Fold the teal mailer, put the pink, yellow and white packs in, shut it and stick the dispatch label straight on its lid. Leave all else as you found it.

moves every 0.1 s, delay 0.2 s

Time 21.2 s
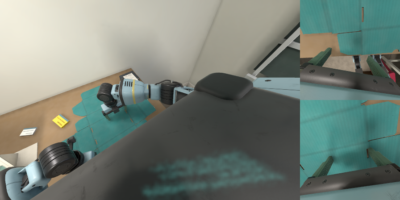C552 R446644331500600500581500559109e523586329 L430640262500600500596500529110e382585202

hold
hold
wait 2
L497507504500500501500
L496512505499500502500
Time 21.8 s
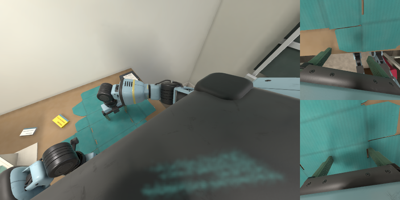C552 R446644331500600500581500559109e523586329 L431641260501600495596500527110e382586203

L497512504
L498510502
hold
hold
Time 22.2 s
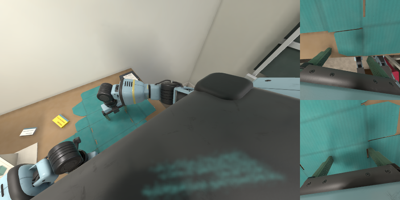C552 R446644331500600500581500559109e523586329 L431645261499600494596502527110e383587204

hold
L497504502
L496504504
L495504506
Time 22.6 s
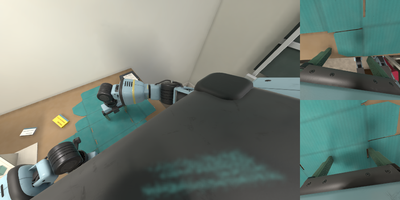C552 R446644331500600500581500559109e523586329 L431645261500600495596501526110e383587203

L494503507
L494502507
L494500507
L494499507501497502500
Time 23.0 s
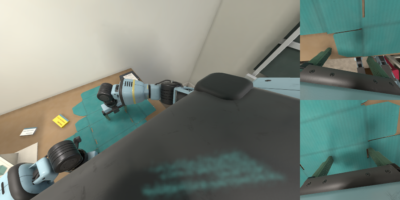C552 R446644332500600501581500559109e523586329 L430645262501600494597500525110e383587204

L494497507
L495493507
L496489507502497500500
L495486508
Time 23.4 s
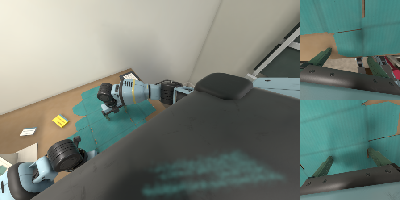C552 R446644331500600501581500559109e523586329 L430645262501600493597501524110e383587205

L494485509
L493484511
L492484512
L493489511
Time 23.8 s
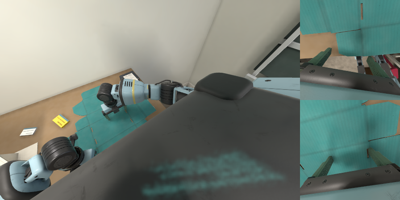C552 R446644331500600501581500559109e523586329 L429639263501600493597501525110e382585205

hold
hold
hold
L499499501503498501500
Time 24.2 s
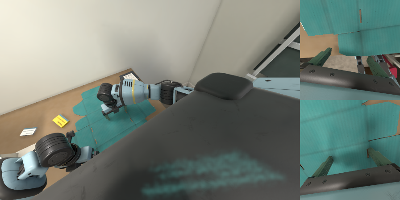C552 R446644332500600501581500558109e523586329 L428635264501600493597500524110e382583207

L501500496504498501500
L504511491503499500500
L505521491503499500500
L503525495e502507491
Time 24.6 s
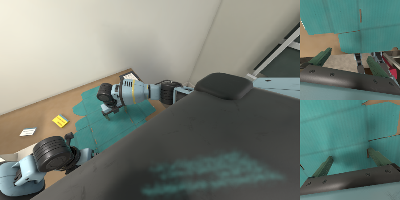C552 R446644331500600500581500559109e523586329 L429635262501600496597500525110e381583205

L500523500502500501500
L495514507503500501500
L492505511
L493500509502500500500
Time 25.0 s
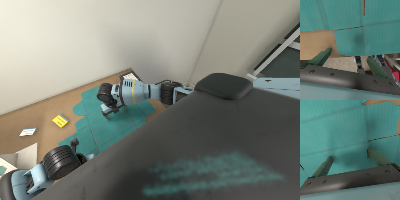C552 R446644331500600501581500559109e523586329 L430645261500600500597500525110e382586201

L494498508504499501500
L494494507506495502500
L495489506509491503500
L494485507513490504500
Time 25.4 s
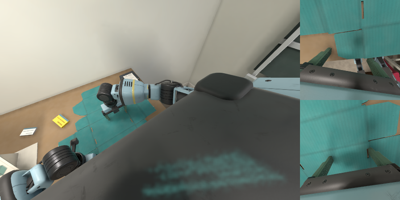C552 R446644331500600501581500558109e523586329 L429645262500600503597500524110e382586200

L493482509515489505500
L490480513516489506500
L487480518516489507500
L484483522515488507500
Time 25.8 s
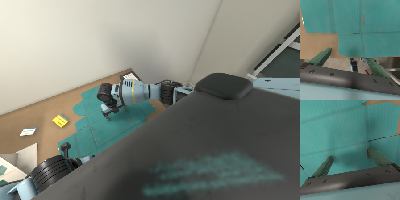C552 R446644331500600501581500558109e523586329 L428638263492598521594500535110e381585195

L483489523513487507500e501502505
L482495525511487506500
L481499527509488505500
L481506528505492503500
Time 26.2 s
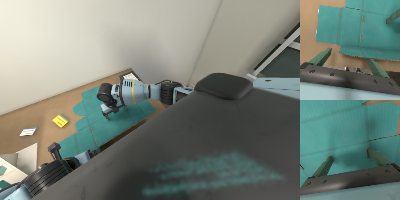C552 R446644331500600501581500558109e523586329 L423631271478590538587500549110e381585194

L482511527
L484515522
L487516517
L491512511
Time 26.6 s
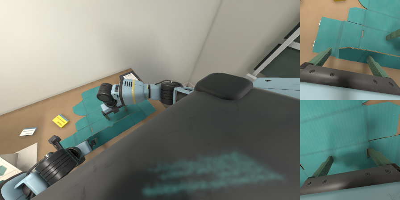C552 R446644331500600501581500558109e523586329 L416634280472587541583500556110e383588199

L493508507
hold
hold
hold
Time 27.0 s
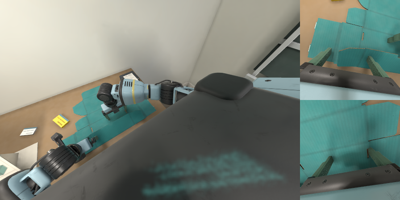C552 R446644332500600501581500558109e523586329 L414637284473587542583499555110e383588200

hold
hold
hold
hold
